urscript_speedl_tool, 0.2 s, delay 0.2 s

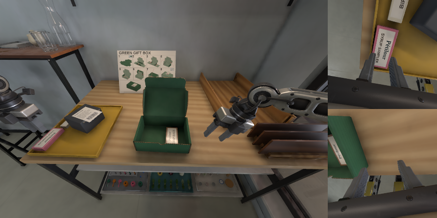R 201 361 263, -34 94 2, 94 35 -6, 60. L -529 361 297, 0 100 0, 100 0 -7, 28. Base. Head 0 40. Camera 448, 0 64 76, 100 0 0

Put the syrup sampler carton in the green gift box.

speedl(in_tool([0.000, 0.000, 0.000, 0.00, 0.00, 0.00]), a=5) # right
rq_move(115) # right
speedl(in_tool([0.006, 0.004, 0.071, 0.00, -0.01, -0.01]), a=5) # left
rq_move(98) # left
set_base([0.000, 0.000, 0.00])
set_head([0.00, 0.00])
